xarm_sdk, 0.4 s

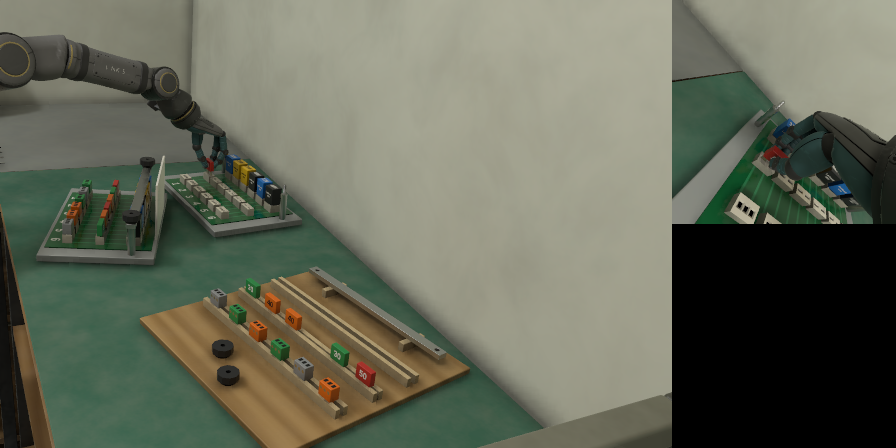R 686 252 59, 8 2 -100, 99 6 8, 4, tips 12 30 104, 20 45 106, 6 46 105. Base. Camera 200 -1192 590, 45 80 -39, 89 -45 11
arm.set_servo_cartesian([685.5, 251.8, 58.5, 175.5, -0.7, 93.6])
arm.set_gripper_position(38)
arm.move_thumb(12.0, 29.5, 104.0)
arm.move_index(20.3, 45.2, 105.5)
arm.move_middle(5.6, 46.3, 104.6)
base.move(0.0, 0.0, 0.0)

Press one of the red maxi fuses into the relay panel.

arm.set_servo_cartesian([684.9, 251.5, 36.9, 175.6, -0.6, 93.8])
arm.set_gripper_position(0)
arm.move_thumb(17.1, 59.5, 88.0)
arm.move_index(16.1, 29.9, 98.2)
arm.move_middle(4.0, 32.5, 97.4)
